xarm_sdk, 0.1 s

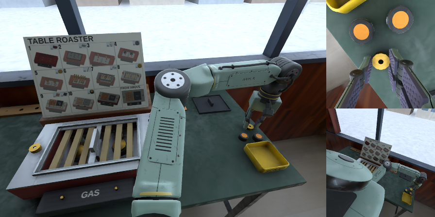R 590 -453 27, -1 0 -100, 50 86 0, 27. Base. Camera 239 -14 477, 75 -13 -65, -17 -99 0
arm.set_servo_cartesian([589.6, -453.5, 27.5, -179.9, -0.4, 149.8])
arm.set_gripper_position(191)
base.move(0.0, 0.0, 0.0)

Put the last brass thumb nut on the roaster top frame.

arm.set_servo_cartesian([589.6, -453.5, 38.5, -179.9, -0.3, 149.8])
arm.set_gripper_position(116)
base.move(0.0, 0.1, 0.0)
